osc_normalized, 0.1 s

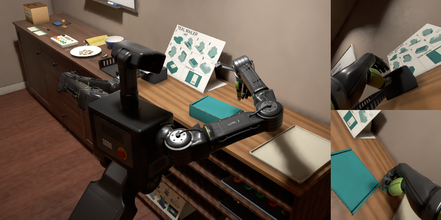R 573 -121 145, 0 -1 -100, 96 29 0, 4, tips 15 38 124, 21 56 125, 4 57 125, -12 57 121, -27 59 109. L 591 528 77, 94 -5 -34, -34 1 -94, 22, tips 15 -29 124, 21 -65 126, 4 -65 126, -13 -66 122, -27 -68 109. Base. Camera -675 -811 878, 64 59 -50, 67 -74 -1

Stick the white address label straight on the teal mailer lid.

[0.000, 0.000, 0.000, 0.000, 0.000, 0.000, 0.92, 0.000, 0.000, 0.000, 0.000, 0.000, 0.000, 0.000, 0.000, 0.000, 0.000, 0.000, 0.000, 0.000, 0.000, 0.000, 0.000, 0.000, 0.000, 0.000, 0.000, 0.000, 0.70, 0.000, -0.029, 0.001, 0.000, 0.037, 0.000, 0.000, 0.030, 0.004, 0.000, 0.038, 0.000, 0.001, 0.029, 0.000, 0.000, 0.000, 0.000]
